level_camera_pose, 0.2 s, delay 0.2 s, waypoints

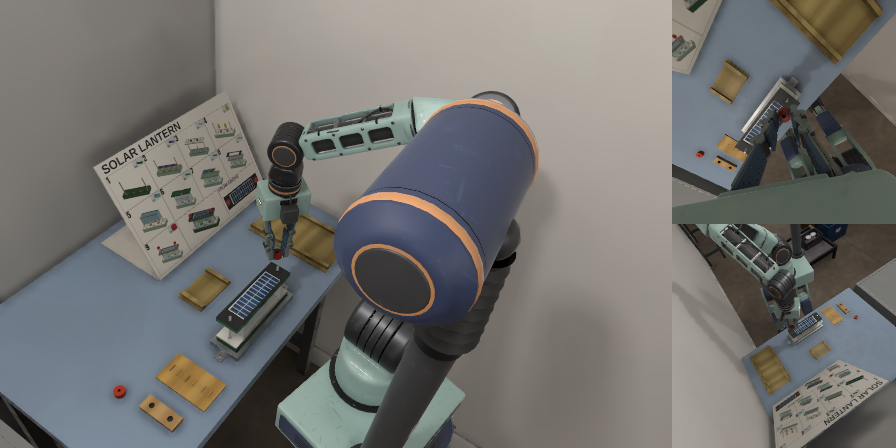R -2 841 757, 0 100 0, 92 0 38, 21. Base. Camera 1025, 11 70 71, 99 -15 0
R499710439500600500592500538021 B500500500

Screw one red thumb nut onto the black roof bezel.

R501713440501600500591499540000
